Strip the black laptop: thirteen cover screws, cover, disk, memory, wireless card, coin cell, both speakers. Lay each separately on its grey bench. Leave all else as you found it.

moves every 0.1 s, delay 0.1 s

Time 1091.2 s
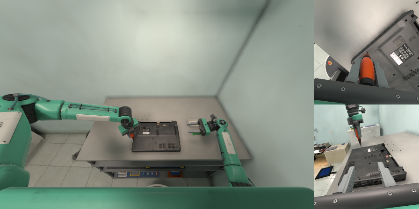C546 R555657349401512499499499600050e595647258 L459659335500600500564500577026e377568311 E500546

L500504499500439499500e497516494
L500504499500439499500e497515494
L500504499500438499500e497515494
L500504499500439499500e497517493
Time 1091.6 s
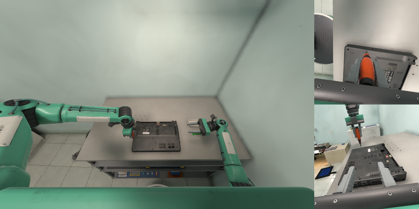C546 R555657349401512499499499600050e595647258 L459659335500600499479500598026e375573309 E500546

L500504499501439499500e498517493
L500504499501439499500e499514494
L500504499500439499500e498513494
L500504499500439499500
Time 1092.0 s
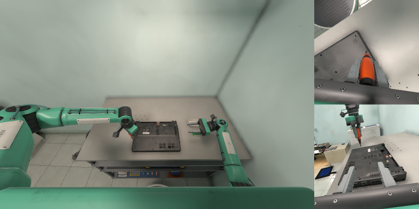C546 R555657349401512499499499600050e595647258 L459659335500600499411500545026e374579306 E500546

L500504499501439499500
L500504499501439500500
L500504499501439500500e500515494
L500504500501439499500e500513494
